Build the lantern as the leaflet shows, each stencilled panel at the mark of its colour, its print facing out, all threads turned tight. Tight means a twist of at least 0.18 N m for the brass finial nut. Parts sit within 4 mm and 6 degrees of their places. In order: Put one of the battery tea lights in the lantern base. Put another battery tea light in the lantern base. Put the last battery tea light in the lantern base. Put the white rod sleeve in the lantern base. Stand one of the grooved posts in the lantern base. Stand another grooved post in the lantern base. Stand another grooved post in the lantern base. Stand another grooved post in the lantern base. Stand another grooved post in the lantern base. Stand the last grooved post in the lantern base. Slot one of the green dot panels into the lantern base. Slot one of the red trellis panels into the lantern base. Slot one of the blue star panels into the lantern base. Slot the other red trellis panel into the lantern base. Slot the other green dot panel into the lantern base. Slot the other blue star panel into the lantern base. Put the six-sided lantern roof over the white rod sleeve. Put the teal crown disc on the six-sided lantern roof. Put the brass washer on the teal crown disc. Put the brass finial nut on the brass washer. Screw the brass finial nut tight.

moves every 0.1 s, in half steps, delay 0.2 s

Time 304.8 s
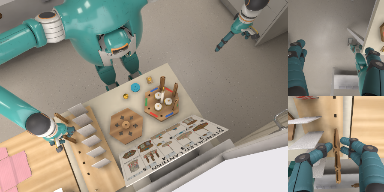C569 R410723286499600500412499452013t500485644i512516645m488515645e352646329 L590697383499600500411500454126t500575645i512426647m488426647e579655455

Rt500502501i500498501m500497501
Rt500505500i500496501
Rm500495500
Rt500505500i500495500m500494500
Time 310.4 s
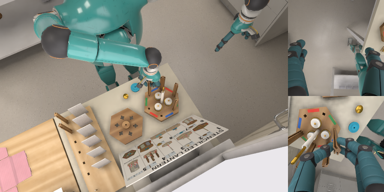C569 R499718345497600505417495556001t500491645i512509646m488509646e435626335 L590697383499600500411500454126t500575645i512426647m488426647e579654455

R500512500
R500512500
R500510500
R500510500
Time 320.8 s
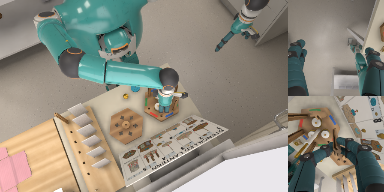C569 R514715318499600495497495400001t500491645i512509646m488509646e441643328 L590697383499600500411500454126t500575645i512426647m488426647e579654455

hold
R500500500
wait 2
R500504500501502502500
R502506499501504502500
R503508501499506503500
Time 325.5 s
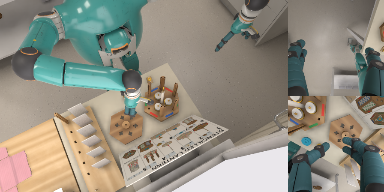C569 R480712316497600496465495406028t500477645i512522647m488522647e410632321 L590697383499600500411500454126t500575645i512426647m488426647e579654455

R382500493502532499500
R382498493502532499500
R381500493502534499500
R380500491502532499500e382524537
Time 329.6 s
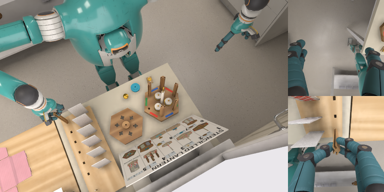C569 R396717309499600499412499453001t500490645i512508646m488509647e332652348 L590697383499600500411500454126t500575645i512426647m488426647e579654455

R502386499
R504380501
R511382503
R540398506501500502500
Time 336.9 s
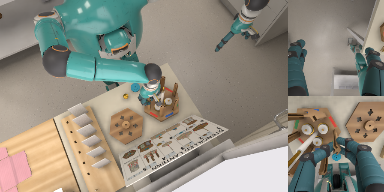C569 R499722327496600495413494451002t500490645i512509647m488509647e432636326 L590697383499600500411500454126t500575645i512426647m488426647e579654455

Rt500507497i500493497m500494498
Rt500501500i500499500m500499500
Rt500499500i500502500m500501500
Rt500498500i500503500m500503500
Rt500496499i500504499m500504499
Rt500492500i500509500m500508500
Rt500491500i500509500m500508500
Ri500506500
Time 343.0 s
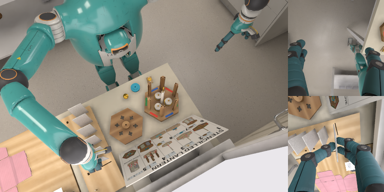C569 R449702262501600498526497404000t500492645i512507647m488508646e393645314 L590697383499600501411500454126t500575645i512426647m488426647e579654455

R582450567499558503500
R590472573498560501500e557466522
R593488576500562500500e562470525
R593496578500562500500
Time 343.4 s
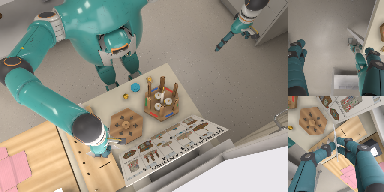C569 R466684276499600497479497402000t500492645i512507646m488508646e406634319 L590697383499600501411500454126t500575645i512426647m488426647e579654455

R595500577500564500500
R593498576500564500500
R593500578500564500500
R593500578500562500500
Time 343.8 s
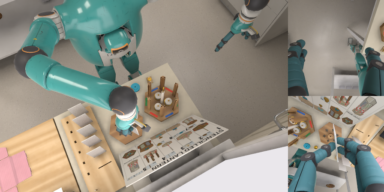C569 R487683294497600497437496423000t500492645i512507646m488508646e422631325 L590697383499600501411500454126t500575645i512426647m488426647e579654455

R593500576500560500500e587498550
R593500578500556500500
R591498578500554500500
R587498578500548500500
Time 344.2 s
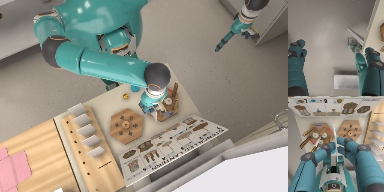C569 R507684311495600499409495459000t500492645i512507646m488508646e441631335 L590697383499600501411500454126t500575645i512426647m488426647e579654455

R578500574498540501500
R561502567500532500500
R543500556500524500500
R525502538499516498500
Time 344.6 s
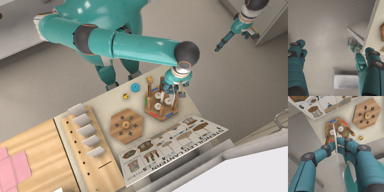C569 R525684328494600500400494492000t500492645i512507646m488508646e459638349 L590697383500600501411500454126t500575645i512426647m488426647e579654455

R513504523499508498500
R505504511
hold
R502500499
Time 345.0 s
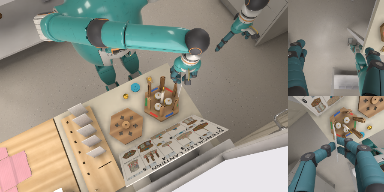C569 R530684336495600501400495503000t500492645i512507646m488508646e462639353 L589697383499600500411500454126t500575645i512426647m488426647e579654455

hold
hold
hold
R499502498501502502500
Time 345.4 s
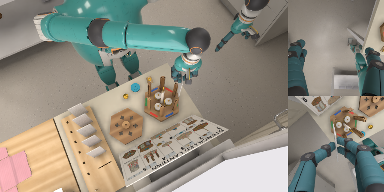C569 R531684336495600501400495503000t500492645i512507646m488508646e462639353 L590697383499600500411500454126t500575645i512426647m488426647e579654455

hold
R501504497499502503500
R501504496499502503500
R499506498499502503500
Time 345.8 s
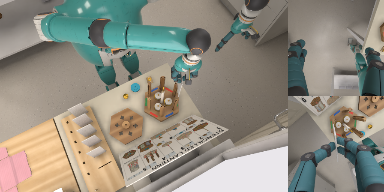C569 R531685335494600501400494504000t500492645i512507646m488508646e464641354 L590697383499600500411500454126t500575645i512426647m488426647e579654455

R499508498
R500510500
R500512500
R500508500
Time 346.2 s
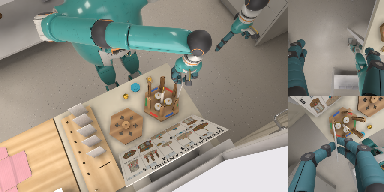C569 R531687335492600500400492505000t500492645i512507646m488508646e464642354 L590697383499600500411500454126t500575645i512426647m488426647e579654455

R500506500
R500504500
R500504500
R500506500
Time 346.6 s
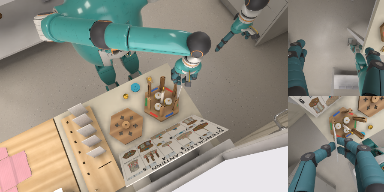C569 R531688335493600500400493505000t500492645i512507646m488508646e463641353 L590697383499600500411500454126t500575645i512426647m488426647e579654455

R500510500
R500508500
hold
R500500500
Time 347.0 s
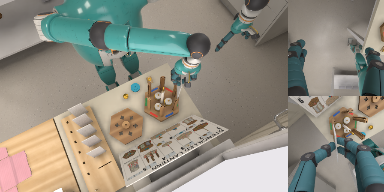C569 R531690335493600500400493505000t500492645i512507646m488508646e463642352 L590697383499600500411500454126t500575645i512426647m488426647e579654455

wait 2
R500514500
R500532500
R500550500
R500562500
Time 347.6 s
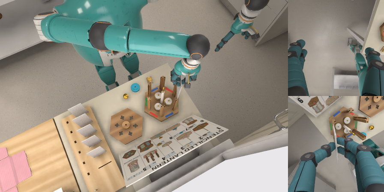C569 R531693335493600500400493505000t500492645i512507646m488508646e462642351 L590697383499600500411500454126t500575645i512426647m488426647e579654455

R500568500
R500570500e500516487
R502570499
R502566499500500500500
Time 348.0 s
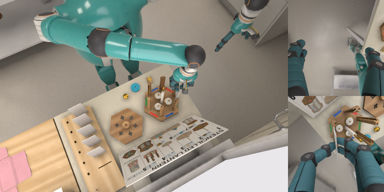C569 R531708335492600500400492505000t500492645i512507646m488508646e461645347 L590697383499600500411500454126t500575645i512426647m488426647e579654455

R500558500
R500546500
R500530500
R501518502
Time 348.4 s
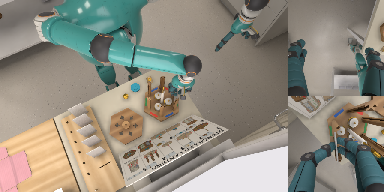C569 R531719335492600500400492505000t500492645i512507646m488508646e462649346 L590697383499600500411500454126t500575645i512426647m488426647e579654455

R500506500
hold
hold
hold
Rt500504499i500497499m500497499
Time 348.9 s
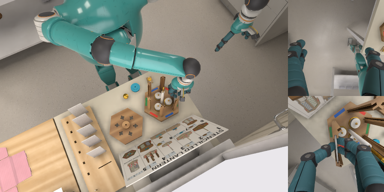C569 R531723335492600500400492505000t500491645i512508647m488508647e462651345 L590697383499600500411500454126t500575645i512426647m488426647e579654455

Rt500499500i500499500m500499500
Rt500498500i500502500m500502500
Rt500497500i500503500m500503500
Rt500497500i500504500m500504500
Rt500492500i500508500m500508500
Rt500491500i500510500m500509500
Rt500492500
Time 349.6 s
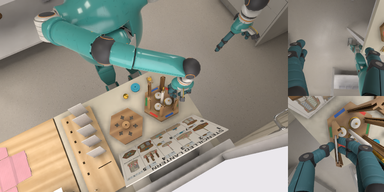C569 R531723335492600500400492505008t500487645i512512647m488513647e462651345 L590697383499600500411500454126t500575645i512426647m488426647e579654455

hold
hold
hold
hold
R500492500
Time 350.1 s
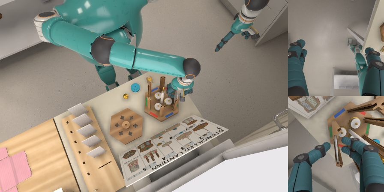C569 R531723335492600500400492505024t500479645i512520647m488520647e462651345 L590697383499600500411500454126t500575645i512426647m488426647e579654455

R500478500
R499462490500502500500
R496452474500506500500
R486458448500512500500
R468478418501520497500
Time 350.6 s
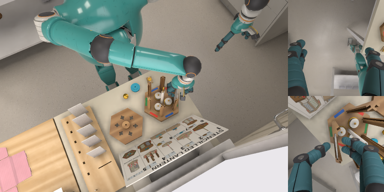C569 R531717333493600500400493506024t500479645i512520647m488520647e462649345 L590697383499600500411500454126t500575645i512426647m488426647e579654455

R446494406501524497500
R423500413499528498500
R406500429499530498500e413450443
R399500439499532496500
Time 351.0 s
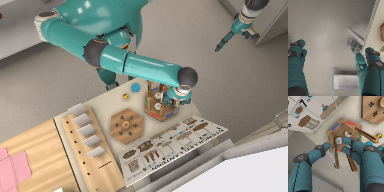C569 R522712316494600502403494522024t500479645i512520647m488520647e452646335 L590697383499600500411500454126t500575645i512426647m488426647e579654455

R397500444499534496500
R395500447499534498500
R394500449499534498500
R393500447497534499500
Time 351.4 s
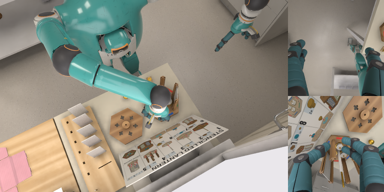C569 R500712302497600502411497545024t500479645i512520647m488520647e430636325 L590697383499600500411500454126t500575645i512426647m488426647e579654455

R395498447497534499500e414478487
R396500449499534498500e418482492
R396500449499532498500e414492491
R394504449497532499500e410508486
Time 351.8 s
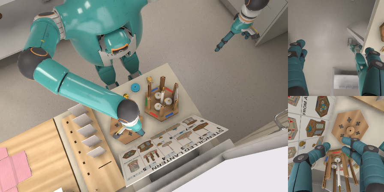C569 R477712290500600500426500567024t500479645i512520647m488520647e410631321 L589697383499600500411500454126t500575645i512426647m488426647e579654455

R398506450497528499500e415512491
R405506452497524499500e422522491
R416510459498520501500
R431516467500516500500
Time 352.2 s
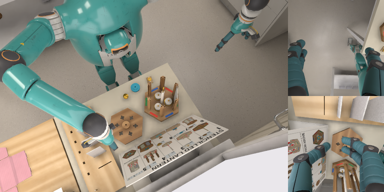C569 R454713279502600499443502582024t500479645i512520647m488520647e391634319 L589697383499600500411500454126t500575645i512426647m488426647e579654455

R455518476500510500500
R475522487
R490518495498502501500
hold
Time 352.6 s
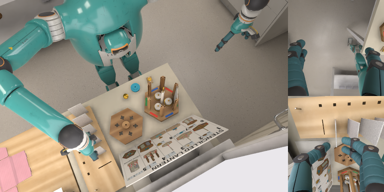C569 R441717273502600498452502588024t500479645i512520647m488520647e384637319 L589697383499600500411500454126t500575645i512426647m488426647e579654455

hold
hold
R502510499t500501500i500499500m500499500
R503520497t500505499i500496499m500497499
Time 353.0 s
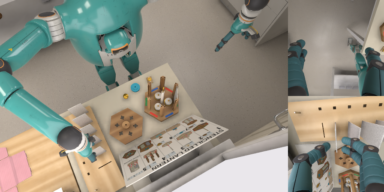C569 R440718272502600498453503588024t500479645i512520647m488520647e383637318 L590697383499600500411500454126t500575645i512426647m488426647e579654455

R503528497t500501500i500499500m500499500
R501530497500502500500t500504499i500497499m500497499
R499526498t500501500i500498500m500498500
R500518500t500502500m500499500
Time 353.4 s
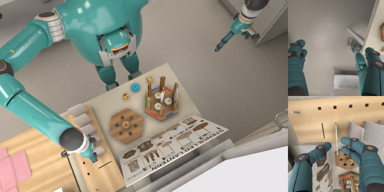C569 R441723272502600498453503588020t500481645i512518646m488518646e385640317 L590697383499600500411500454126t500575645i512426647m488426647e579654455

R500510500t500505498i500496499m500497499
R500504500t500501500i500499500m500500501
Rt500503499i500498499m500497499
Rt500498501i500501500m500501500
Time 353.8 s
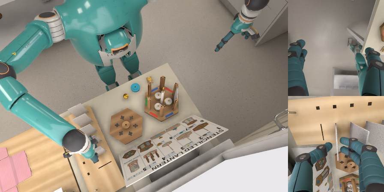C569 R440726272502600498453503588013t500485644i512515646m488516646e385641316 L590697383499600500411500454126t500575645i512426647m488426647e579654455

Rt500501501i500498501m500497500
Rt500502501i500498501m500497501
Rt500503501i500497501
Rt500504500i500495500m500496500
Rt500505500i500495500m500495500
Rt500505500i500495500m500495500
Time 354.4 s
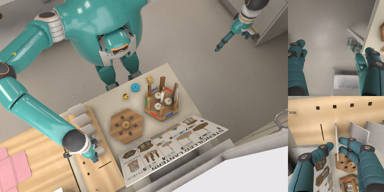C569 R441726272502600498453503588008t500487645i512513647m488513647e385641316 L590697383499600500411500454126t500575645i512426647m488426647e579654455

Rt500504500i500495500m500495500
Rt500499500i500495500m500498500
Rt500503499i500498499m500498499
Rt500507497i500496498m500496498
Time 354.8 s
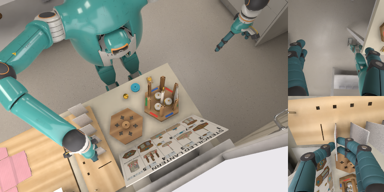C569 R441726272502600498453503588000t500491646i512508647m488509647e385641316 L590697383499600500411500454126t500575645i512426647m488426647e579654455

R500498500t500510495i500495497m500495497
R500484500
R500464500t500509496i500493497m500493497
R500440500500504500500
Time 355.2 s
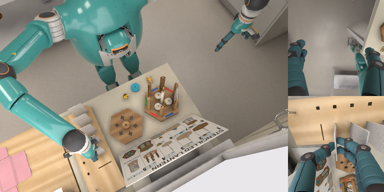C569 R440726272502600498453503588000t500492645i512508647m488508646e385640317 L590697383499600501411500454126t500575645i512426647m488426647e579654455

R503418501501508502500
R506398505503514501500e503460522
R510386513503518501500e504456526
R522388529503520501500e509454529
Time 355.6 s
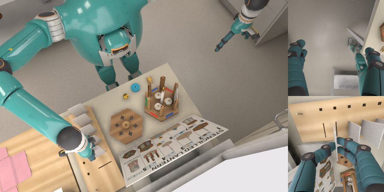C569 R441714272501600498456503590000t500492645i512508647m488508646e384636319 L589697383499600500411500454126t500575645i512426647m488426647e579654455

R533398546503522501500e519452528
R547416565503524501500
R557440581503526501500
R566460590503526501500
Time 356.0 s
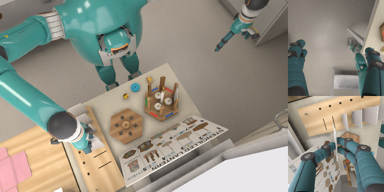C569 R446687280501600499472501596000t500492645i512508647m488508646e387624326 L589697383499600501411500454126t500575645i512426647m488426647e579655455

R570480596503528501500
R570494598502528499500
R570498598504528499500e537480518
R571500599504530499500e547482517
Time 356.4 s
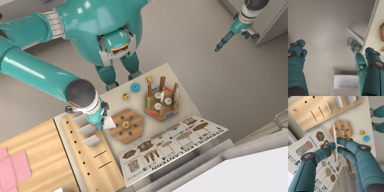C569 R461680300500600500493500600000t500492645i512508647m488508646e394616332 L589697383499600500411500454126t500575645i512426647m488426647e579654455

R571500599504530499500e551478524
R573494599502528499500e555472535
R570502598504528499500e562476537
R573502594504526499500
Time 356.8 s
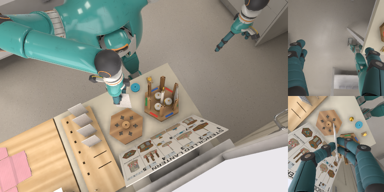C569 R474679320500600501512499599000t500492645i512508647m488508646e402612336 L590697383500600500411500454126t500575645i512426647m488426647e579654455

R579498591502526499500
R586498582502526499500
R595500571503524497500
R602502544503520497500
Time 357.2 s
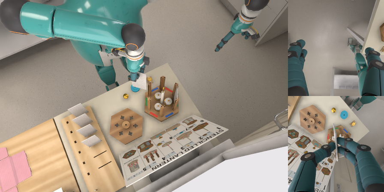C569 R493680343500600503535497594000t500492645i512508647m488508646e422608348 L589697383499600501411500454126t500575645i512426647m488426647e579654455

R604502518501518497500
R590508501502514499500
R570514495502510499500
R542518495499506498500
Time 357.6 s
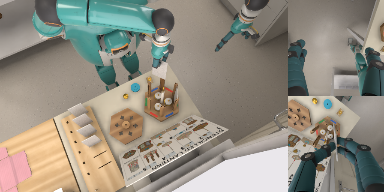C569 R513680352502600504548496588000t500492645i512508647m488508646e438612353 L590697383500600501411500454126t500575645i512426647m488426647e579654455

R520518498499504498500
R506512498
R501506497499500498500
hold
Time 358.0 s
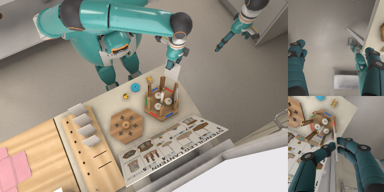C569 R523684351502600505553495585000t500492645i512508647m488508646e448619354 L590697383500600500411500454126t500575645i512426647m488426647e579654455

hold
hold
R497500499
R494502495502500499500
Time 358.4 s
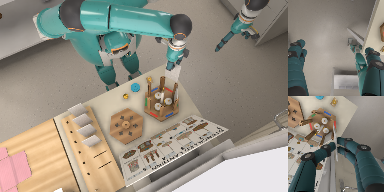C569 R524684351503600505553495585000t500492645i512508647m488508646e448619354 L590697383499600500411500454126t500575645i512426647m488426647e579654455

R494504494504500499500
R496508495
R499510498
R500512500
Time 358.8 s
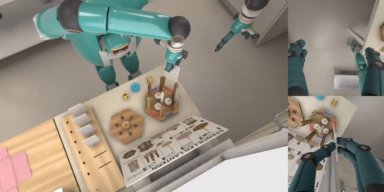C569 R523685350503600506552493585000t500492645i512508647m488508646e447619353 L589697383499600500411500454126t500575645i512426647m488426647e579654455

R500510500
R500508500
R500506500
R500504500t500508497i500492496m500494498
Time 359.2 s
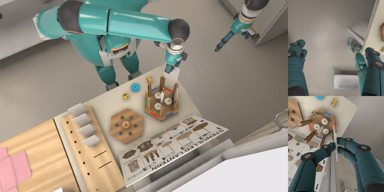C569 R523687350503600506552493585000t500492645i512508647m488508646e447620352 L590697383499600500411500454126t500575645i512426647m488426647e579654455

R500504500
R500508500
R500510500
hold
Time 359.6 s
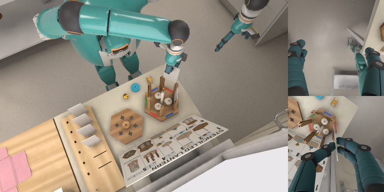C569 R523689350503600506552493585000t500492645i512507646m488508647e447620352 L590697383499600500411500454126t500575645i512426647m488426647e579654455

hold
hold
R500514500
R500530500
R500548500
